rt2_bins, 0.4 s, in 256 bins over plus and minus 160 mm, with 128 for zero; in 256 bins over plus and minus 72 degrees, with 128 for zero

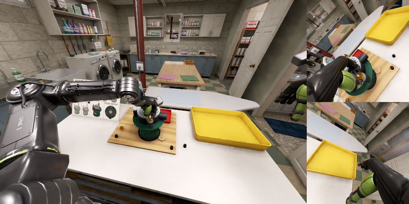R 578 -238 1209, -1 0 -100, 100 -4 -1, 96, tips 15 -12 123, 21 106 124, 4 106 125, -13 107 122, -28 104 102. L 436 237 1079, -1 0 -100, -100 3 1, 17, tips 14 -31 124, 24 -63 125, 6 -63 125, -10 -42 56, -22 -41 51. Base. Camera 102 43 1424, 74 39 -55, 47 -88 0

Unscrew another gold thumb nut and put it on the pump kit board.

0 128 127 128 128 128 128 0 128 128 128 128 128 128 128 128 128 128 128 128 128 128 128 129 128 128 128 127 211 250 128 128 128 128 128 128 128 128 128 128 127 128 128 127 127 128 128 128
